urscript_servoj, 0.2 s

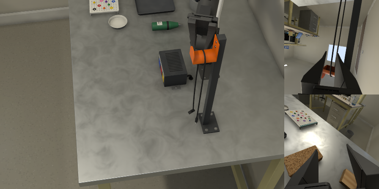R joints -62 -2 143 48 21 48, 289 -370 119, 80 48 -35, 60 -63 50, 75. L joints -63 -46 119 41 93 -1, 164 530 279, 36 84 -40, -91 41 4, 26. Camera 419 1267 1118, -7 -60 -80, -99 15 -2
servoj([-1.0897, -0.0268, 2.4872, 0.8420, 0.3621, 0.8404]) # right
rq_move(0) # right
servoj([-1.1080, -0.8018, 2.0735, 0.7161, 1.6238, -0.0193]) # left
rq_move(166) # left

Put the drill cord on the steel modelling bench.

servoj([-1.1305, -0.7522, 2.0918, 0.6539, 1.6040, -0.0258]) # left
